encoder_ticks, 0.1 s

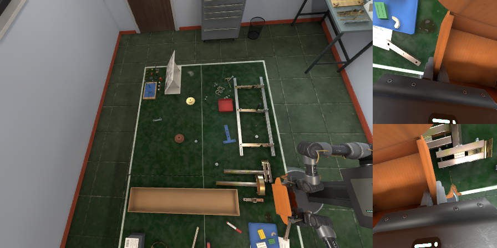R joints 101 7 -115 113 -68 -11 16, 472 -74 160, 21 0 -98, -4 -100 0, 9. L joints 98 19 -112 117 -71 -13 5, 480 136 160, 20 0 -98, -4 -100 -1, 9. Torso joints 758. Base. Camera 1119 -72 1584, 9 -37 -93, -99 0 -10
3193,2131,743,3338,1277,1922,2234,9,3163,2261,778,3381,1241,1895,2102,9,758,0,0,2048

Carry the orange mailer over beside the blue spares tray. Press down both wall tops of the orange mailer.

3145,2112,720,3376,1276,1855,2285,5,3115,2253,757,3429,1243,1823,2160,0,758,0,0,2048
